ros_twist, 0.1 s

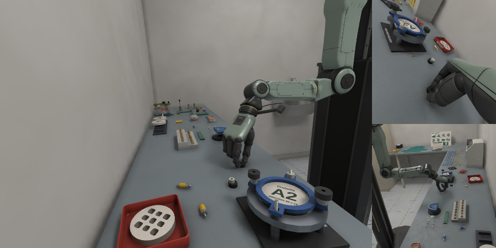R 508 -59 20, 0 0 -100, 98 17 0, 9, tips 20 36 150, 20 78 151, 8 52 89, -13 48 80. Camera 929 355 317, -44 -86 -25, -88 48 -8

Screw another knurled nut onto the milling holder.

twist: {linear: {x: 0.000, y: 0.000, z: 0.000}, angular: {x: 0.00, y: 0.00, z: 0.00}}
gripper: {position: 0.000}
thumb: {thumb_x: 0.010, thumb_y: 0.051, thumb_z: -0.020}
index: {index_x: 0.009, index_y: -0.041, index_z: -0.010}
middle: {middle_x: 0.000, middle_y: -0.010, middle_z: -0.020}
ring: {ring_x: 0.000, ring_y: 0.000, ring_z: -0.020}
